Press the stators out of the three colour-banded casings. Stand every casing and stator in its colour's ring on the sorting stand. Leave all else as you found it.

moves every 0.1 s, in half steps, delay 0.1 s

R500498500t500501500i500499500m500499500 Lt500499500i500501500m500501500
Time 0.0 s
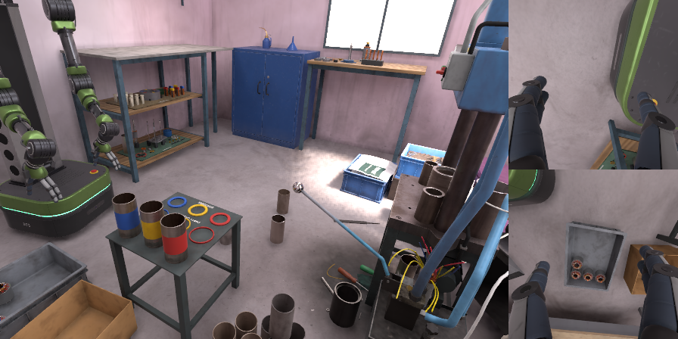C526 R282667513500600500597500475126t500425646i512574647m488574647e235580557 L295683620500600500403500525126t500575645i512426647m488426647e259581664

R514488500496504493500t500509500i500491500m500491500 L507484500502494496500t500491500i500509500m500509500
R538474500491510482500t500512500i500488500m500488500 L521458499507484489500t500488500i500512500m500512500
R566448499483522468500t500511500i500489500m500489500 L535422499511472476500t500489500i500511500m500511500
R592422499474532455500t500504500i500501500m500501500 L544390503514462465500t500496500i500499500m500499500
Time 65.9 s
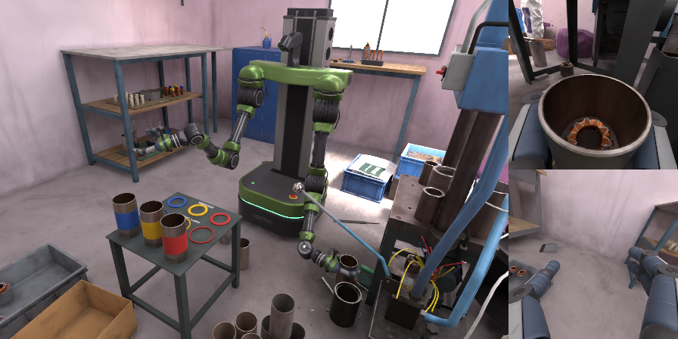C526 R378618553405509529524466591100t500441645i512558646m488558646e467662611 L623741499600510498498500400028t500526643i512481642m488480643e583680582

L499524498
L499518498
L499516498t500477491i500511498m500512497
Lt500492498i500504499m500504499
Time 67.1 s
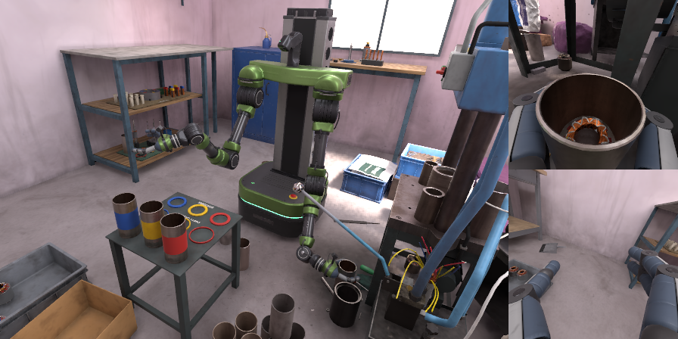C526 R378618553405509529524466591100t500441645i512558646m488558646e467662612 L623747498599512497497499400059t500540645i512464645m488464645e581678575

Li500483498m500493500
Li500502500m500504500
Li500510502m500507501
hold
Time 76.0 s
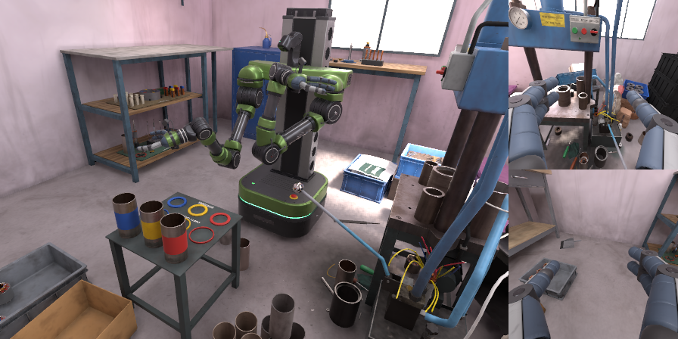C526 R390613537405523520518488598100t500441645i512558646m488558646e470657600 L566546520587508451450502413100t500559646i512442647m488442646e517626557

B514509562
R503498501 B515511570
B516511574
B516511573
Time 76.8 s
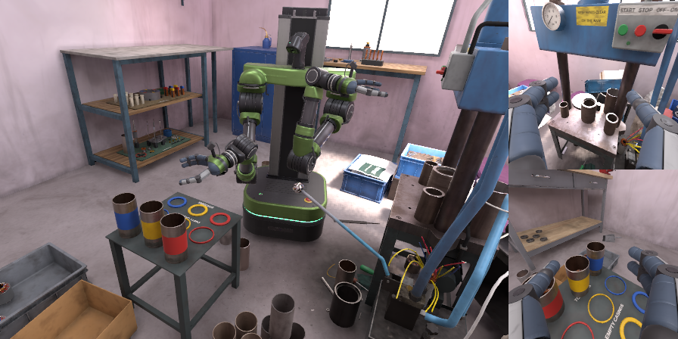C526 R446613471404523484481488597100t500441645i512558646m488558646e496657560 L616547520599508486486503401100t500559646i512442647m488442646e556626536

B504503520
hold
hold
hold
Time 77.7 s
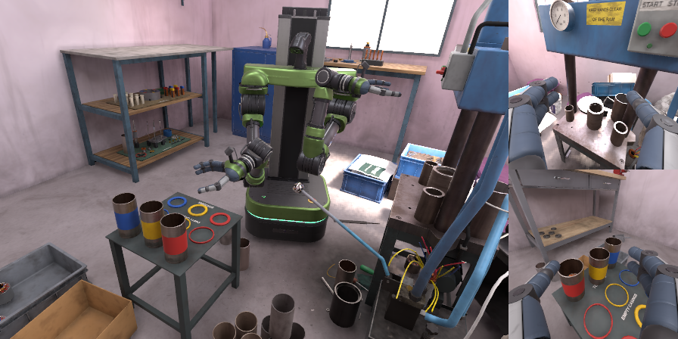C526 R458613462405523477474488596100t500441645i512558646m488558646e503657554 L624547522599508493492503400100t500559646i512442647m488442646e564626534

R489582460486492511500i500494500m500494500 L539450480496510493500t500496500
R486598452484492512500t500501500i500499500m500499500 L536454482497510492500t500496500i500504500m500506500
R485606450482490513500t500510501i500492501m500492501 L536452482496510490500t500500499i500499500m500501500
R484610448482490513500t500502500i500497500m500497500 L538448481496510490500t500490500i500505500m500507501
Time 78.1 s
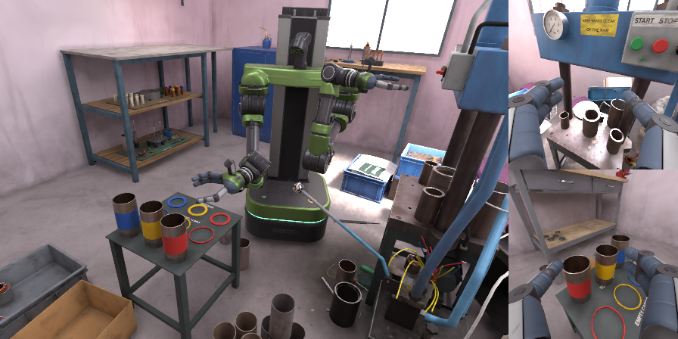C526 R457623456405517474472492596089t500447645i512553646m488553646e501661559 L629540519599505488488501401086t500553646i512450647m488448646e568621529

R489602453484488512500t500510500i500492500m500492500 L531458485t500497500i500503500m500503500
R493588459486488511500t500498500i500501500m500501500 Lt500489500i500508500m500510500
R497560473m500501500 Lt500502500i500500499m500501500
R499532487495494503500 L501496502499502498500i500499500m500499500
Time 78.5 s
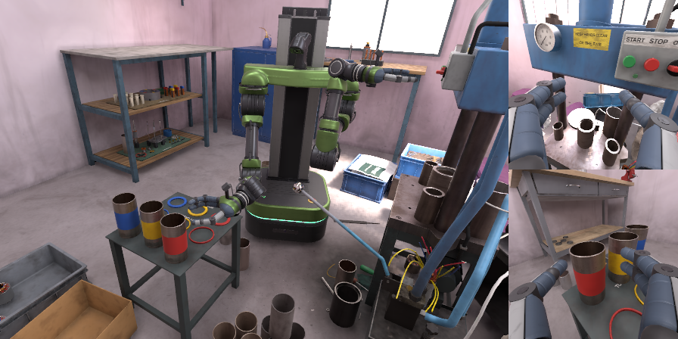C526 R454639448406507468467498595076t500454646i512547646m488547647e500665564 L634534516599501484484500401076t500547646i512453647m488453647e574616525

R500510496
hold
hold
L501500502
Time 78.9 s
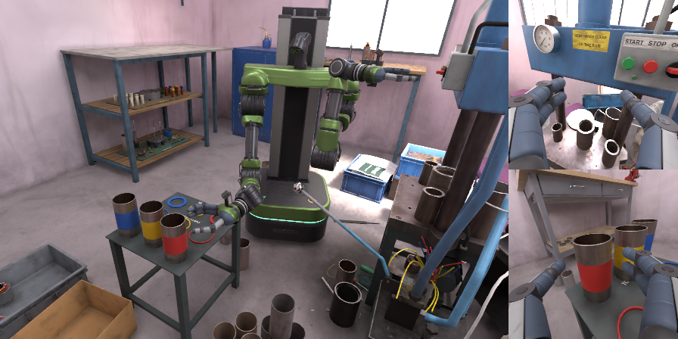C526 R454644446406505465465500594083t500450646i512550647m488549647e499666565 L634533516599500483483500401078t500548646i512452647m488453647e574616525

hold
hold
L502500503
hold
L502500503
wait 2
R469506489 L520474497
R439512477 L539452490
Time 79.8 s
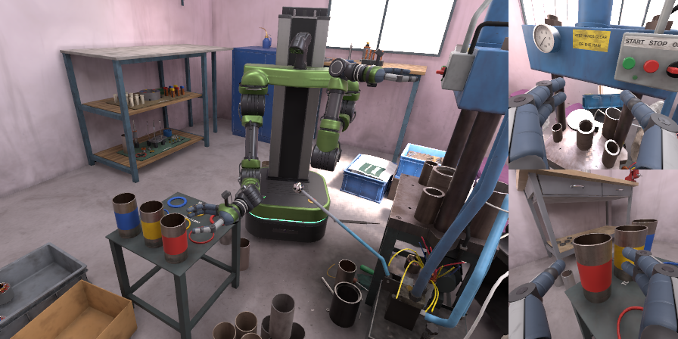C526 R454644446406505465465500594083t500450646i512550647m488549647e499666565 L634533516599500483483500401079t500549646i512452647m488453647e574616525

R413518467 L552442484
R409516465t500503500i500496500m500496500 L553450479
R414512469t500511500i500488500m500489500 L547468480
R422508473m500489500 L540482482
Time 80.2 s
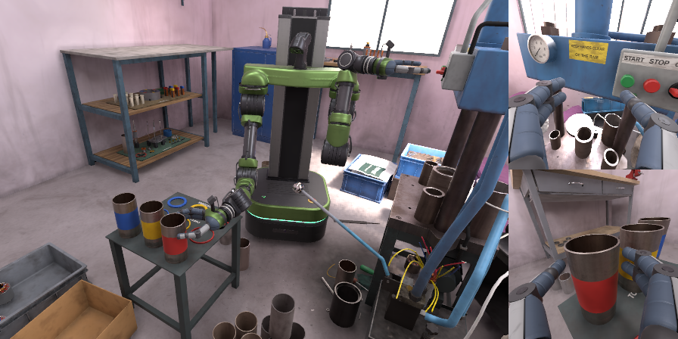C526 R441647441406505465465500594080t500451646i512548647m488548647e495664562 L642525514599500483483500401079t500549646i512452647m488453647e582609520

R436504476i500494500m500494500 L533494484
R449502482t500519497i500488499m500487499 L528496487
R468498490t500530492i500479496m500479496 L522498491
R483498496t500535488i500471493m500471493 L517498494
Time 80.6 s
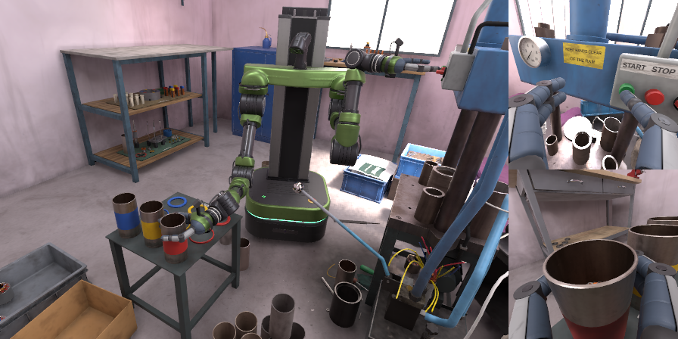C526 R431648437406505465465500594054t500465645i512536646m488536646e490660558 L647524511599500483483500401079t500549646i512452647m488453647e590607517

R493498500t500533487i500472492m500472492
Rt500529489i500476494m500475494
Ri500479495m500478494 L497498507t500502500
Rm500479495 L482500513
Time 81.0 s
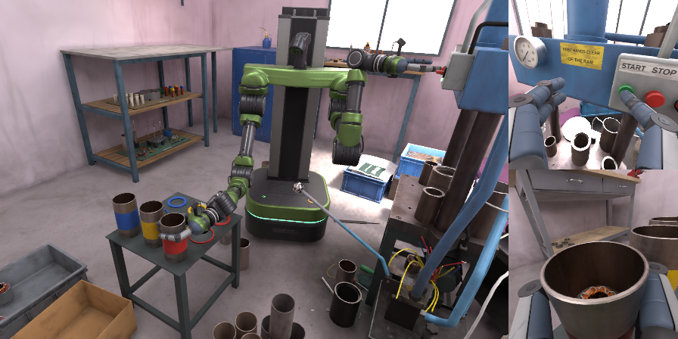C526 R430648437406505465465500594032t500475642i512524643m488525644e489660557 L648524510598500482482500402078t500548645i512452647m488453647e593607517

L459510525
L441524534t500502500
L430546535
L434558530t500499500
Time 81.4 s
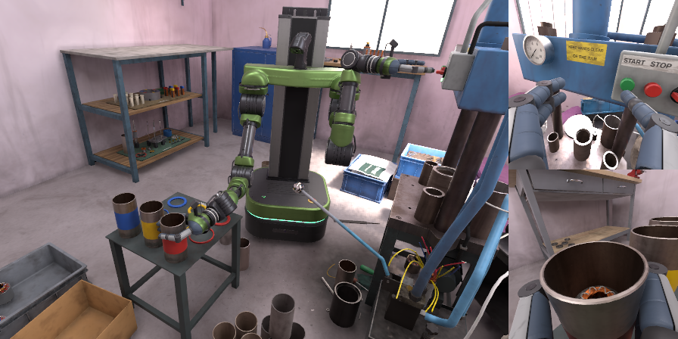C526 R430648437406505465465500594032t500475642i512524643m488524644e489660557 L642526514599500483483500401080t500550645i512452647m488453647e586608519

L455550519t500499500
L476528510
hold
hold
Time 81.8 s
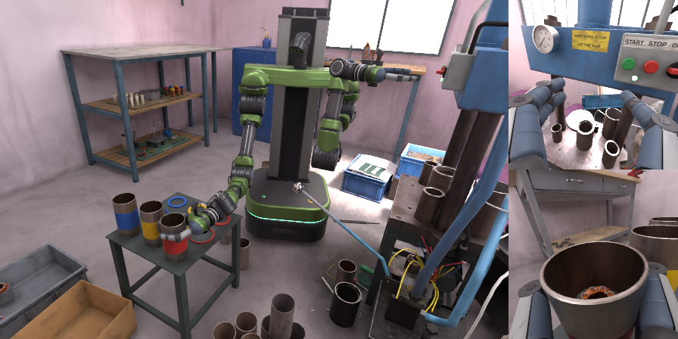C526 R430648437406505465465500594032t500475642i512524643m488524644e489660557 L634533516599500483483500401079t500549645i512452647m488453647e575616524

hold
hold
R498490501 L487514480505508497500t500508500i500492500m500491500
R498482501 L474530455511516495500t500515500i500485500m500485500
R498466501 L457556423520528490500m500486500
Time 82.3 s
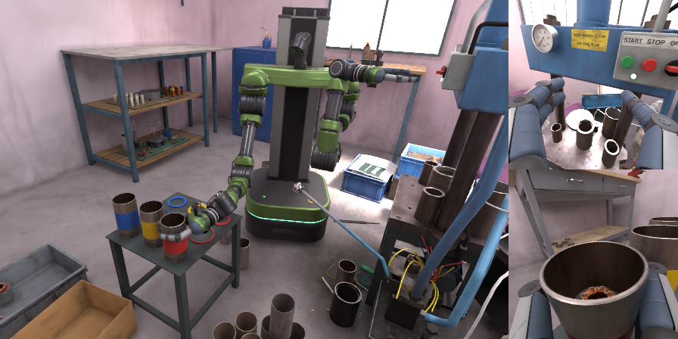C526 R430647437406506465465500594032t500474642i512524643m488524644e489660557 L633534515598499481481501402086t500552646i512449647m488449647e574617525

R504448502 L445576400526538489500
R524430504496494500500i500481496 L438594390529544489500
R553418509494488499500i500481495m500479494 L437606391530546491500
R587424514492482495500 L440618396531548493500
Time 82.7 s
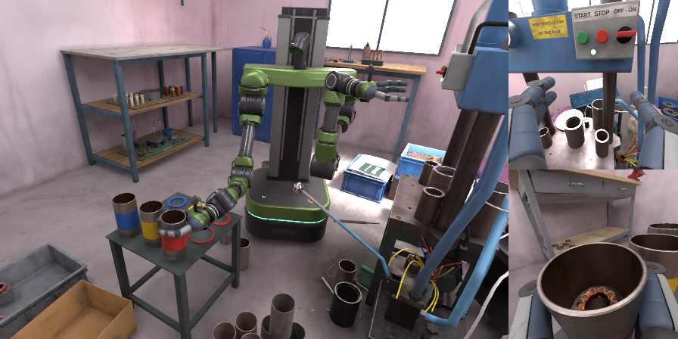C526 R430644437407505465465500594031t500474642i512521643m488523644e489660557 L625544501594497465466514407108t500563645i512438647m488438647e576628529

R612426517494476494500 L441630402532548494500
R636428521494470494500 L446638414534548498500
R652426528492464495500 L450644423533548500500
R662428533492462495500 L456650433534546505500
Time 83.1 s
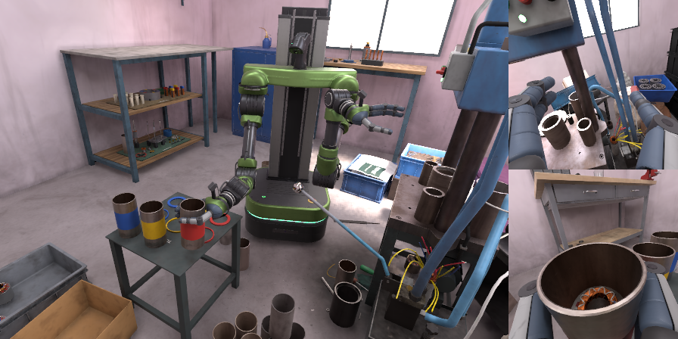C526 R449632439413504451451504587030t500474642i512521643m488523643e494663561 L614567482580503440443533425109t500564645i512437647m488438647e581643536

R666430535492460495500 L462656443535546507500
R667432537492460495500 L468662456535544511500
R668434539495460496500 L473668468536544515500
R667436542495458496500 L479670482536544520500
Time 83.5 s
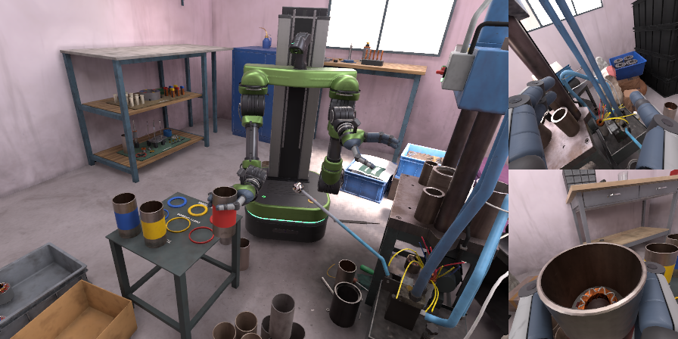C526 R475623444425502433434509574030t500474642i512521643m488523643e501668567 L607593472563518424426543449109t500564645i512437647m488438647e590656545

R667438542496458498500 L485672495536542524500
R666440543496456498500 L491670513536542532500
R666442543497456499500 L499668529536540539500
R667442544497454499500 L507660550536540550500
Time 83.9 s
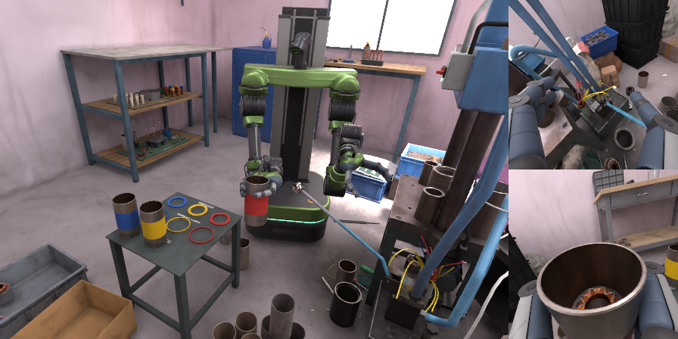C526 R503615449443499418418510557030t500474642i512521643m488523643e507670572 L604621471540541418411539476109t500564645i512437647m488438647e600667557

R667444544500454500500 L516650568533538560500
R667448544501454502500 L524622584527534570500
R667450544501454502500 L532590593520528577500
R667452544500454504500 L544548600511522582500
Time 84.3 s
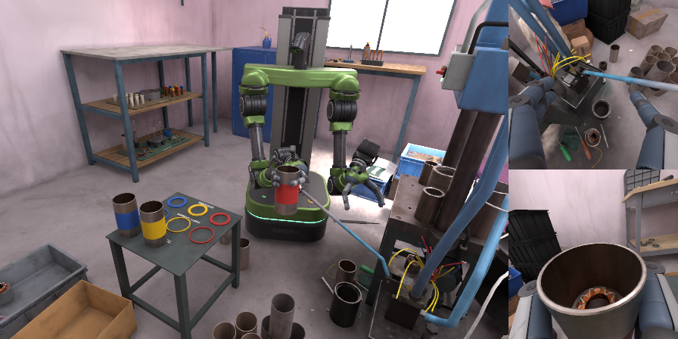C526 R530608455465497406407509535030t500474642i512521643m488523643e513670573 L606645481507563423401511500109t500564645i512437647m488438647e612676573

R667452544500452504500 L555508603499516585500
R667456544500452504500 L570468605486508584500
R667456544500452504500 L584436603475502581500
R667458544500452507500 L598412599467496572500
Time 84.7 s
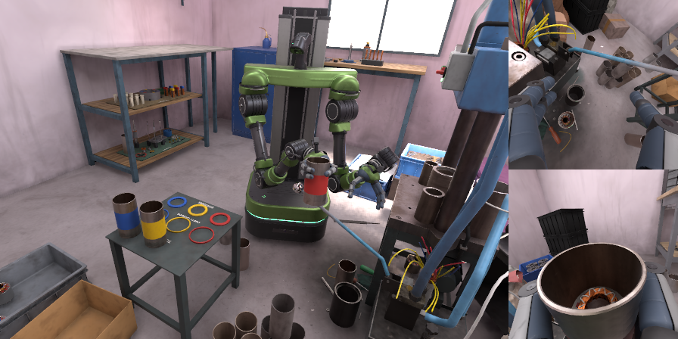C526 R557602461490495401401506510030t500474642i512521643m488523643e519668573 L615647497472558424406466508109t500564645i512437647m488438647e617681591

R667460544500454507500 L605400597461492562500
R667462544501454509500 L609396595455488549500
R665462545501454509500 L610396596453484539500
R666462547501454509500 L608396598453482530500
